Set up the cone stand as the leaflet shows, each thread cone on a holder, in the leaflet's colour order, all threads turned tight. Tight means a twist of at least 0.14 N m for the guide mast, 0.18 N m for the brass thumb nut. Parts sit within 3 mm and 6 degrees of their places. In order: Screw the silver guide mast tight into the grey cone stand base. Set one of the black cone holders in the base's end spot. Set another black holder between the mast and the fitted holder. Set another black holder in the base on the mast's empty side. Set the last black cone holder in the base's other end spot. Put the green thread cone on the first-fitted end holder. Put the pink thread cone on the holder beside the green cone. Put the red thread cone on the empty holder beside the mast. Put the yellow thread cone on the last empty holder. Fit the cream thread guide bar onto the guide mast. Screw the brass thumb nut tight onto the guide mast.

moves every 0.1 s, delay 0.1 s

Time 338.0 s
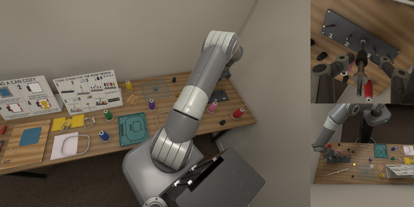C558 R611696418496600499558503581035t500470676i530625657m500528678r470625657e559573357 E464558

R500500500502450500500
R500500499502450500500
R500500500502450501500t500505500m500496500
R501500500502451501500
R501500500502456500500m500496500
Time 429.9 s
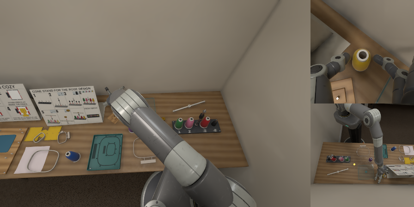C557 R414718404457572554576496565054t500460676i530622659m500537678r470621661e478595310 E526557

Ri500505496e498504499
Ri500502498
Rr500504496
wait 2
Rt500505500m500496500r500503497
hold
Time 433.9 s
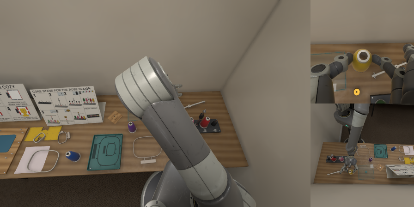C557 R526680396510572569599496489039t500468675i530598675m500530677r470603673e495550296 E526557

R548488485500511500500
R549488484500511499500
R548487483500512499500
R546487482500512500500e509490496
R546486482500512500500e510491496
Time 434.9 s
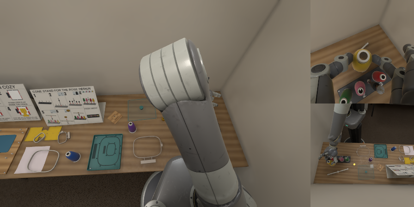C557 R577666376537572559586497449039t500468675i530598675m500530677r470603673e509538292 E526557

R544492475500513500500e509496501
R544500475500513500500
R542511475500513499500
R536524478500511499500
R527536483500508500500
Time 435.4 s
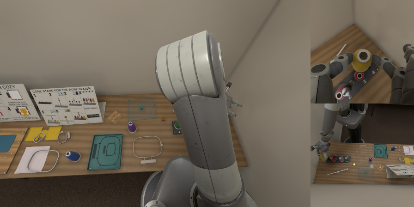C557 R601667362551572548571496430039t500468675i530598675m500530677r470603674e515541300 E526557

R518544488500506500500e501538542
R511546492500504499500
R504540496
R501530497
R500517498500500501500
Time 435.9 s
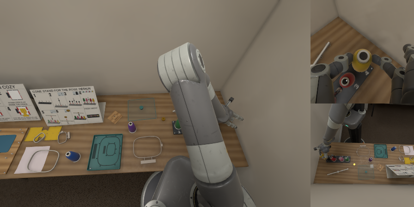C557 R609691357555572543565496424039t500468675i530598675m500530677r470603674e516561319 E526557

R499506499
hold
R500500500
hold
R500503501
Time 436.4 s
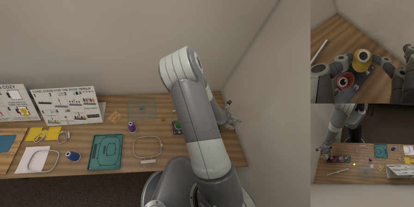C557 R609694357554572543565496424039t500468675i530598675m500530677r470603674e516562320 E526557

R500508502
R501516502e505513510
R501524501e506520514
R500528500e503526515
R499529499
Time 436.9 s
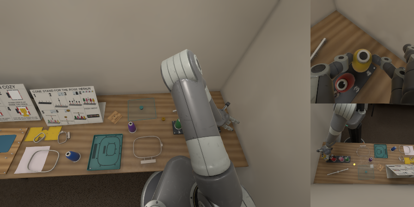C557 R609704357554572543565496424039t500468675i530598675m500530677r470603674e518571326 E526557

R499525499
R500518499
R500512500
R500507500
R500504500t500507499m500489498r500503498
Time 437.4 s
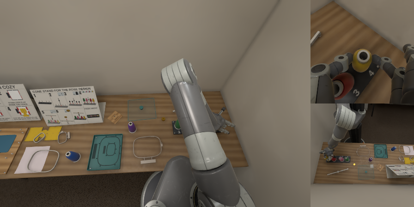C557 R609714357554572543565496424039t500468675i530598675m500530677r470603674e519581330 E526557

R500502500t500499500m500499500r500501500
R500501500t500498500m500501500
Rt500497500m500503500
Rt500497500m500504500
Rt500494500i500507496m500506500r500506496
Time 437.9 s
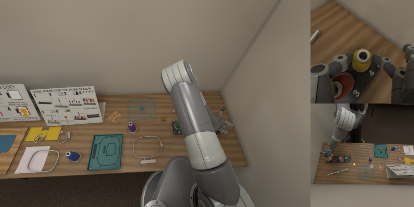C557 R609715358554572543565496424044t500465676i530598675m500533678r470603673e519581331 E526557

Ri500515491m500504500r500513491
Ri500520487r500516488
Ri500518487r500515489
R500494500r500510492
R500485499i500507494r500506495
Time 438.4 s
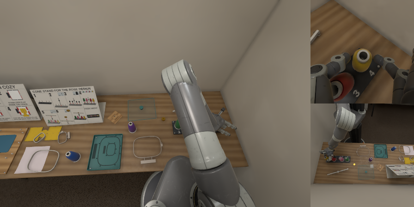C557 R609714357554572543565497424054t500460676i530620661m500537678r470621660e519580330 E526557

R500473500t500505500i500505496m500495500r500503497e498473488
R499461503499500501500e499460480
R495455508497500503500e507447473
R491455515495499506500t500501500m500499500e516442468
R487466523494498509500t500504499i500499501m500494499r500503497
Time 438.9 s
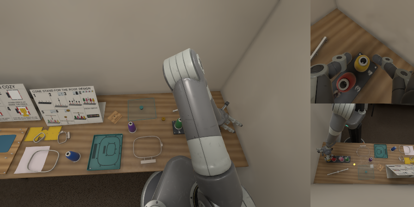C557 R606693361550576541566497425045t500464676i530625657m500533678r470620661e522556318 E526557

R482482530491497511500t500503500i500499500m500498500r500504496
R478497534489497513500t500504499i500499501m500494499r500504497
R476508536489497513500t500501501i500501499m500500501r500505495
R474517536489497513500t500504500i500499501m500493499r500503497
R472523535489496514500t500500501i500499500m500502501r500503498
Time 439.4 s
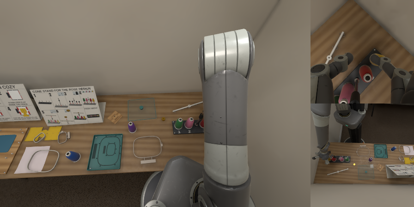C557 R594693379530592527570498429037t500468676i530624658m500528678r470623658e543547315 E526557

R470527533489496514500i500501499e540524519
R469529531489497514500i500505496
R468531530490497513500t500499500i500505496m500502500
R470534527491497512500i500503497
R475539522492497510500
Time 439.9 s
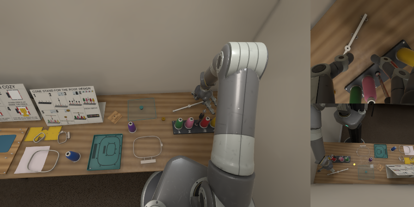C557 R576709395507599508575500433039t500468676i530625657m500530678r470624658e558565327 E526557

R481542516495498507500
R487540509497499505500i500503497
R494530504
R498519501
R500508500
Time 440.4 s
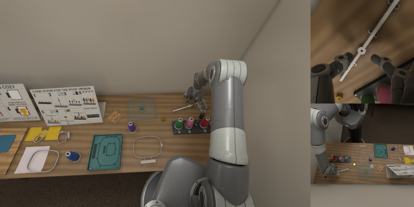C557 R570727400499600501576501435040t500467676i530622659m500530678r470624658e560583335 E526557

hold
hold
hold
R499508500t500502500i500502498m500498500
R499516500t500506499i500500499m500491498r500499501
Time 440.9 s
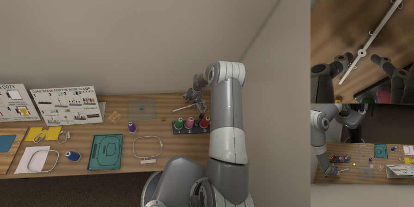C557 R570729400499600502576502435039t500468676i530622659m500530678r470624658e561585335 E526557

R499518500499500501500t500503499i500502498m500496499r500501499
R500514501t500508498i500501499m500489497r500498502
R500508500t500499500i500505496m500503501r500501499
Rt500498501r500502498
hold
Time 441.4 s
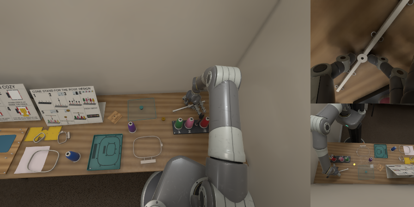C557 R570735400498600501576502435029t500472675i530621660m500524677r470623659e561590337 E526557

Ri500504496m500505502
Rt500504500m500499501r500502498
Rt500505500i500502498m500497501
hold
R500501500t500505500m500496500
Rt500505500m500496500
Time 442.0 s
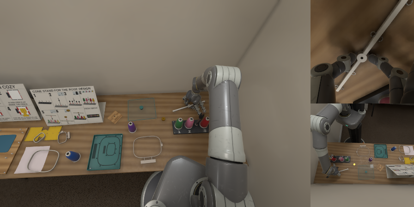C557 R570735400498600501576502435025t500475676i530621660m500523678r470622660e561590337 E526557

Rt500505500m500496500
Rt500499500m500500501
Rt500504499i500502498m500493498r500502498
Rt500509497i500498501m500486495r500498502
Rt500513495i500494505m500480492r500494505
R500499500i500493506r500492507
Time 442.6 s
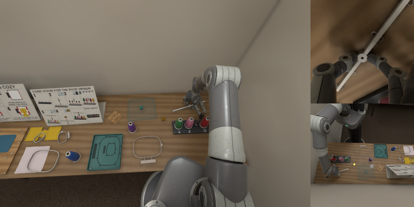C557 R570735400498600501576502435019t500478676i530616664m500520677r470619662e561590337 E526557

R500491500t500513495i500494504m500481493r500492506
R500480500i500495503r500493505
R500466500i500496503r500494504e503474492
R501456499i500493504r500494504e502466488
R503451496
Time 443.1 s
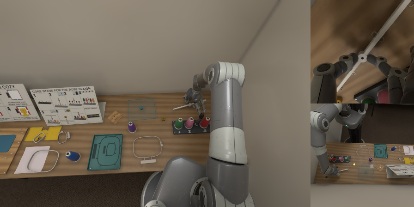C557 R570724400498600502576502435018t500479675i530610669m500520677r470609669e562579333 E526557

R505452491500501500500i500497502r500496502
R513459481500502500500i500496502
R520466470499504500500i500496502r500497501
R522472463499505500500i500498501r500496502
R519474461499506500500i500497501r500495503
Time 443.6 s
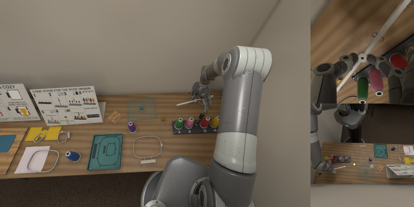C557 R576701390499600503573503431018t500479675i530601674m500520677r470603672e563557321 E526557

R511470463499506501500i500497501r500494503
R505463467499506500500
R499458471499506500500i500496501m500480492r500498501e494466467
R494456474499506500500i500496501r500498500
R493456476498505500500
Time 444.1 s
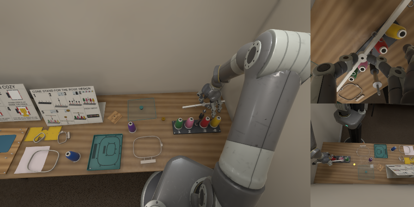C557 R580679369499600503563503422018t500479675i530595676m500520677r470597676e562537302 E526557

R493457477498505500500
R494464478499505500500
R494475480499504501500
R495492485499503501500
R497509490499503500500
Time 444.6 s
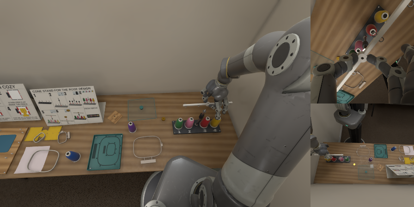C557 R577663359499600503557503418018t500479675i530594676m500520677r470595676e557527287 E526557

R498517495
R499518498
R500511500
hold
hold
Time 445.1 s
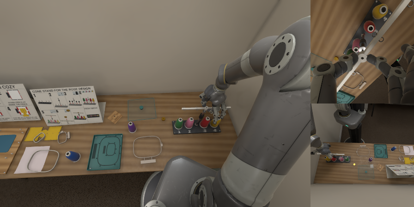C557 R576670357499600502555502417018t500479675i530594676m500520677r470595676e557529290 E526557

hold
R500501499499499500500
R500502499498498499500
R500503500498498499500
R500504501
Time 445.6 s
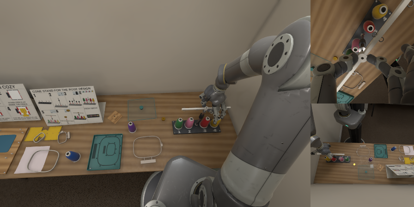C557 R576671356500600500557500418018t500479675i530594676m500520677r470595676e557529292 E526557

R500505500
R500505500
R500505500
R500505500
R500505499
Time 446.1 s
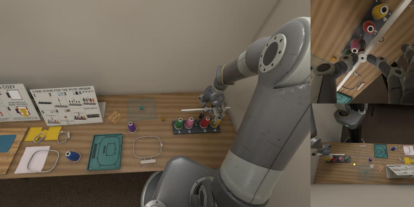C557 R576673357500600499557500418018t500479675i530594676m500520677r470595676e557531294 E526557

R500505499
R500505500
R500505500
R500505500
R500505500
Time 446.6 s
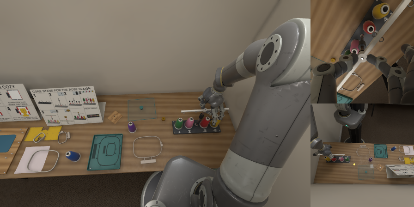C557 R576676356500600499557500418018t500479675i530594676m500520677r470595676e558532296 E526557

R500505500
R500505500
R500505499
R500500500
hold
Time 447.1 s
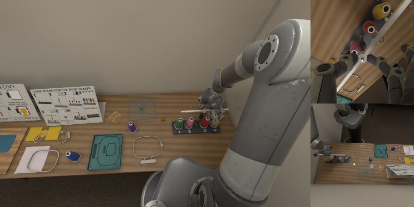C557 R576678357500600500557500418018t500479675i530594676m500520677r470595676e558532297 E526557

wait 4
Rt500510497m500484495r500499501
Rt500504499m500494498r500499500
Rt500499500m500501500r500500499
Rt500498500m500502500r500501500
Rt500497500m500503500r500501500
Rt500496500m500503500
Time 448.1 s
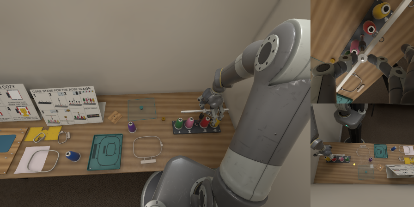C557 R576677357500600500557500418023t500477676i530594676m500523678r470596675e558532296 E526557

Rt500494500i500513494m500505500r500513493
Ri500520489r500517491
Ri500517490r500517490
R500499500i500518488r500515489
Ri500513490r500513490
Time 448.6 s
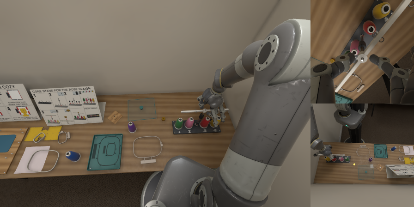C557 R576677356500600500557500418033t500471676i530618663m500527678r470616664e558532296 E526557

Rr500510492
Ri500503497
Ri500505496r500503498
Ri500505496
Ri500505496
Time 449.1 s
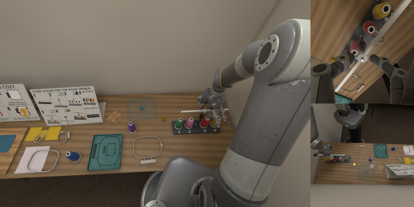C557 R576677357500600500557500418033t500471676i530624658m500527678r470625657e558532296 E526557

hold
R500499500t500496500m500504500
R500491500t500494500m500505500
R500480500
R498470500500498500500t500497500
